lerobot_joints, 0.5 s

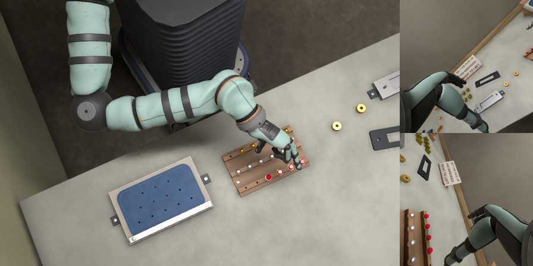R joints 64 47 -52 109 44 -80 65, 601 -108 131, 44 -13 -89, 82 45 34, 61, tips 13 -11 103, 13 89 104, 5 37 63. L joints 77 82 -37 118 112 -107 88, 494 265 295, 0 0 -100, -100 0 0, 81, tips 13 10 103, 18 -89 104, 3 -90 105. Torso joints 220. Base. Camera 702 -375 1265, -21 13 -97, 54 84 0
{"right_j1.pos": 63.9, "right_j2.pos": 47.4, "right_j3.pos": -52.1, "right_j4.pos": 109.1, "right_j5.pos": 44.0, "right_j6.pos": -79.6, "right_j7.pos": 65.3, "right_grip.pos": 75, "right_thumb_x.pos": 12.7, "right_thumb_y.pos": -10.6, "right_thumb_z.pos": 103.2, "right_index_x.pos": 12.8, "right_index_y.pos": 88.8, "right_index_z.pos": 103.8, "right_middle_x.pos": 5.3, "right_middle_y.pos": 36.8, "right_middle_z.pos": 62.7, "left_j1.pos": 77.1, "left_j2.pos": 81.9, "left_j3.pos": -37.3, "left_j4.pos": 118.0, "left_j5.pos": 111.7, "left_j6.pos": -107.1, "left_j7.pos": 88.1, "left_grip.pos": 100, "left_thumb_x.pos": 12.7, "left_thumb_y.pos": 10.3, "left_thumb_z.pos": 103.3, "left_index_x.pos": 17.8, "left_index_y.pos": -89.0, "left_index_z.pos": 104.3, "left_middle_x.pos": 3.5, "left_middle_y.pos": -89.5, "left_middle_z.pos": 105.3, "t1.pos": 219.6, "forward.pos": 0.0, "left.pos": 0.0, "turn_left.pos": 0.0}

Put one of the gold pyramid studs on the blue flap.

{"right_j1.pos": 70.1, "right_j2.pos": 50.1, "right_j3.pos": -55.7, "right_j4.pos": 110.7, "right_j5.pos": 71.0, "right_j6.pos": -103.4, "right_j7.pos": 102.7, "right_grip.pos": 76, "right_thumb_x.pos": 12.6, "right_thumb_y.pos": -10.3, "right_thumb_z.pos": 103.3, "right_index_x.pos": 12.7, "right_index_y.pos": 89.0, "right_index_z.pos": 104.2, "right_middle_x.pos": 5.3, "right_middle_y.pos": 36.8, "right_middle_z.pos": 62.6, "left_j1.pos": 77.0, "left_j2.pos": 81.8, "left_j3.pos": -37.3, "left_j4.pos": 118.0, "left_j5.pos": 111.5, "left_j6.pos": -107.0, "left_j7.pos": 88.0, "left_grip.pos": 100, "left_thumb_x.pos": 12.7, "left_thumb_y.pos": 10.3, "left_thumb_z.pos": 103.3, "left_index_x.pos": 17.8, "left_index_y.pos": -89.0, "left_index_z.pos": 104.3, "left_middle_x.pos": 3.5, "left_middle_y.pos": -89.5, "left_middle_z.pos": 105.3, "t1.pos": 220.4, "forward.pos": 0.0, "left.pos": 0.2, "turn_left.pos": 0.0}
